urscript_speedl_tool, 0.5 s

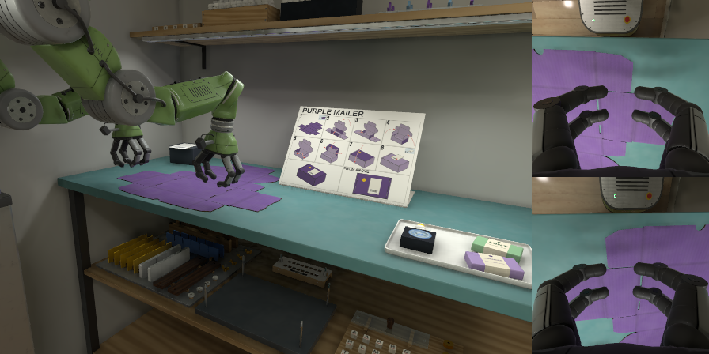R -128 255 896, -11 99 6, -86 -12 50, 33, tips 18 -25 131, 18 25 131, -18 25 131, -18 -25 131. L -423 256 1065, 10 99 -7, -86 12 49, 33, tips 18 25 131, 18 -24 131, -18 -24 131, -18 25 131. Base. Camera 320, 1 25 97, 100 -3 0

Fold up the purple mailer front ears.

speedl(in_tool([0.021, -0.024, 0.103, -0.08, 0.00, 0.00]), a=5) # right
rq_move(187) # right
set_thumb([0.000, 0.000, 0.000]) # right
set_index([0.000, 0.000, 0.000]) # right
set_middle([0.000, 0.000, 0.000]) # right
set_ring([0.000, 0.000, 0.000]) # right
speedl(in_tool([0.021, 0.013, 0.104, 0.07, -0.02, 0.00]), a=5) # left
rq_move(189) # left
set_thumb([0.000, 0.000, 0.000]) # left
set_index([0.000, 0.000, 0.000]) # left
set_middle([0.000, 0.000, 0.000]) # left
set_ring([0.000, 0.000, 0.000]) # left
set_base([0.000, 0.000, 0.000])
